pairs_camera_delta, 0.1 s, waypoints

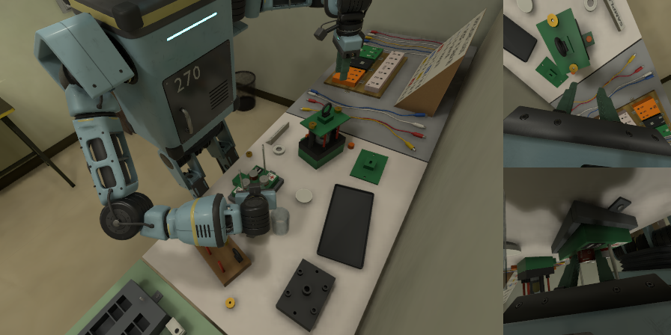R 15 68 833, 3 -24 97, -100 8 5, 29. L 279 -297 820, 10 66 75, -5 -75 66, 37. Base. Camera 731, -10 -65 -75

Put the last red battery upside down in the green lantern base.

R: position x=+0 y=+4 z=+8 rotation rx=-0.7 ry=+0.4 rz=-0.2 grip=-29 | L: position x=+0 y=+1 z=+0 rotation rx=+0.1 ry=+0.4 rz=+0.1 | base forward=+0 left=+0 turn_left=+0.0
